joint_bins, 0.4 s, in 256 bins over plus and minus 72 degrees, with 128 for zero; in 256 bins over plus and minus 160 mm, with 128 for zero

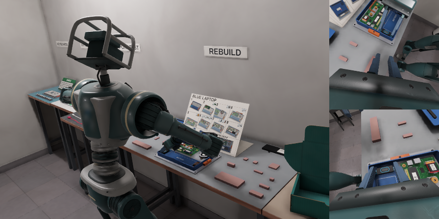R joints 49 24 -85 94 -105 37 -32, 382 90 36, 0 74 -68, 100 0 0, 52. L joints 13 82 -41 123 -81 41 -52, 339 236 112, 17 -61 -77, -96 -27 0, 23. Torso joints 449. Base. Camera -559 -1038 811, 61 71 -34, 73 -68 -11

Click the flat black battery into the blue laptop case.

133 130 131 137 126 134 137 120 128 128 128 128 128 128 128 54 128 128 128 128
